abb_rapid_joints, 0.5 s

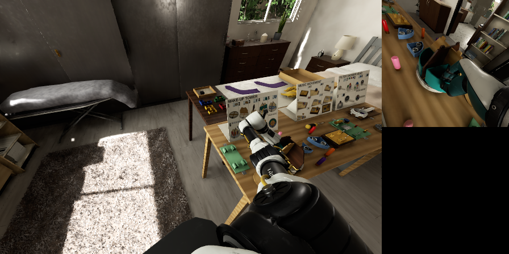R joints 23 47 39 1 -93 138, 233 -757 106, -1 -30 -95, -96 -28 10, 0, tips 15 39 124, 24 51 125, 6 52 125, -10 43 56, -22 42 51. Torso joints 433. Base. Head -34 43. Camera 60 -54 750, 60 -41 -69, -56 -83 0
MoveAbsJ [23.2,46.6,38.6,1.2,-92.6,137.5], vmax, fine, tool0;
g_MoveTo 0.0;
Set_thumb [15.3,38.8,123.6];
Set_index [23.5,51.3,125.1];
Set_middle [6.2,51.6,124.7];
Set_ring [-10.4,42.9,55.6];
Set_little [-21.9,42.0,50.7];
Set_torso [433.1];
Set_base [0.0,0.0,0.0];
Set_head [-34.4,42.9];

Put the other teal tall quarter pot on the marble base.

MoveAbsJ [16.6,47.2,46.2,1.2,-92.8,137.2], vmax, fine, tool0;
Set_thumb [19.1,71.0,107.4];
Set_index [18.5,32.8,115.4];
Set_middle [4.4,36.0,115.0];
Set_ring [-10.7,42.4,55.9];
Set_little [-21.5,41.9,50.8];
Set_base [0.1,0.2,0.0];
